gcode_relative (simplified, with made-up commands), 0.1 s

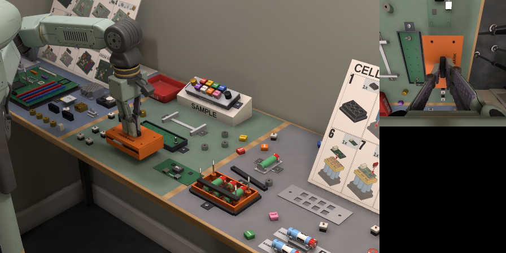R 533 -187 77, 0 0 -100, -94 33 0, 11. Base. Camera -648 -953 856, 78 40 -49, 43 -90 -5

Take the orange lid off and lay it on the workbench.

G91 G1 X-0.1 Y-0.1 Z-5.8 A0.1 B-0.1 C0.0 S0.0
